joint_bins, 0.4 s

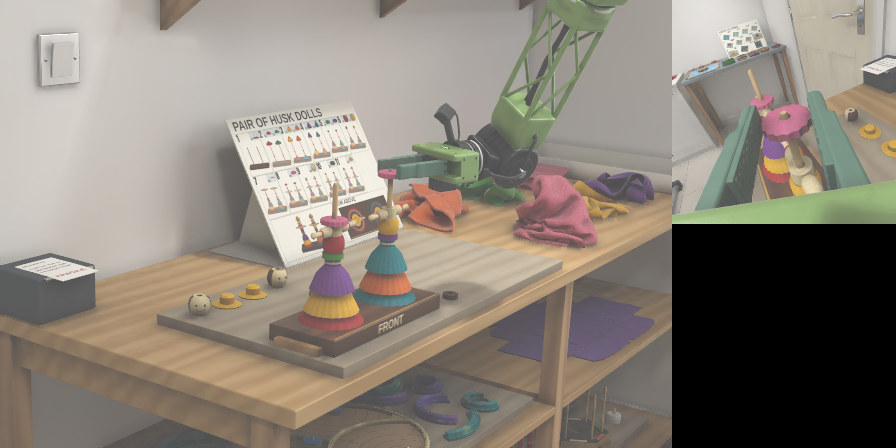R joints 14 65 87 95 86 -152, 1019 12 1053, 35 94 -2, 94 -35 0, 39. Torso joints 816. Camera 95 1469 1389, 56 -80 -24, -81 -58 3

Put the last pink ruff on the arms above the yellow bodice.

128 137 124 128 128 123 79 128
